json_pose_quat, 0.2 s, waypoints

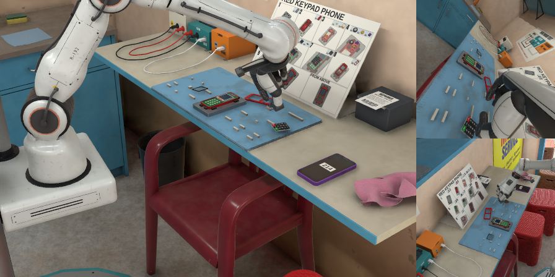R 664 -86 70, 27 -3 -96, 15 99 1, 19, tips 24 38 155, 24 95 157, 9 62 105, -14 57 94, -30 56 84. Base. Camera -131 -1332 791, 37 79 -49, 90 -44 -2
{"arm": {"position": [0.664, -0.086, 0.070], "rotation": [0.139, 0.073, 0.988, -0.005], "gripper": 0.019, "thumb": [0.024, 0.038, 0.155], "index": [0.024, 0.095, 0.157], "middle": [0.009, 0.062, 0.105], "ring": [-0.014, 0.057, 0.094], "little": [-0.030, 0.056, 0.084]}, "base": [0.000, 0.000, 0.000]}

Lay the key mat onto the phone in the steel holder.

{"arm": {"position": [0.669, -0.108, 0.063], "rotation": [0.061, 0.090, 0.994, -0.006], "ring": [-0.014, 0.057, 0.093]}}
